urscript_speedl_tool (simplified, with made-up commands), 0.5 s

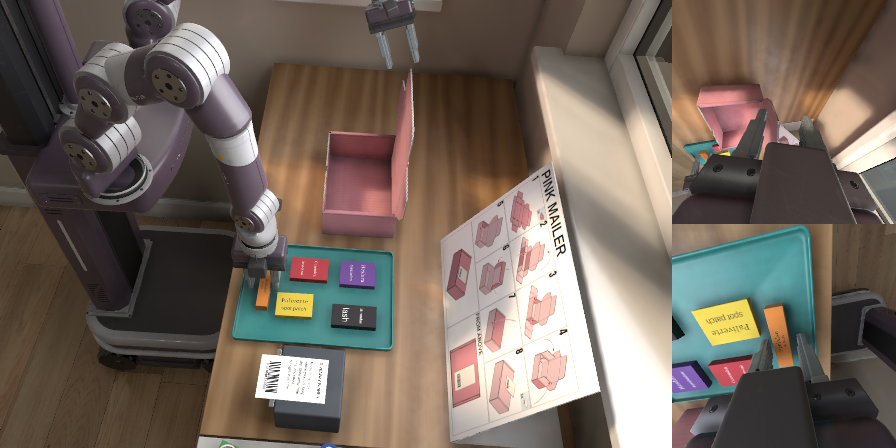R -105 1001 612, 1 100 0, -100 1 7, 37. L 170 805 1052, 33 89 -33, 93 -37 -6, 48. Base. Camera 1766, 3 80 60, 100 -4 0

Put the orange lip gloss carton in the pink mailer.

right: speedl(in_tool([-0.001, 0.001, 0.008, 0.00, -0.01, -0.02]), a=5)
right: rq_move(255)
left: speedl(in_tool([0.001, -0.001, 0.000, 0.00, 0.00, 0.00]), a=5)
left: rq_move(124)
set_base([0.000, 0.000, 0.000])
